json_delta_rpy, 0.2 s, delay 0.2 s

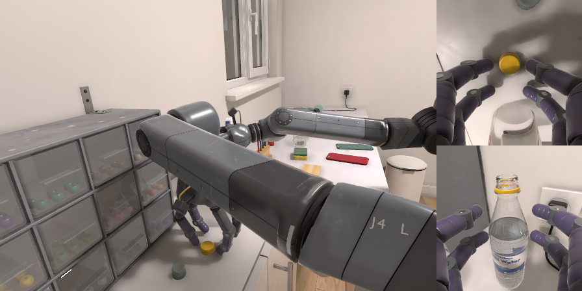R 815 -65 146, 83 54 -14, 55 -84 0, 70, tips 22 -46 176, 22 42 176, -22 42 176, -22 -43 175. L 652 148 20, -1 -8 -100, 100 -4 0, 44, tips 22 31 176, 22 -31 176, -22 -31 176, -22 31 176. Camera 408 547 390, 44 -84 -32, -89 -44 -7

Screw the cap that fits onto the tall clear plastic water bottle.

{"right": {"grip": 0.51}}
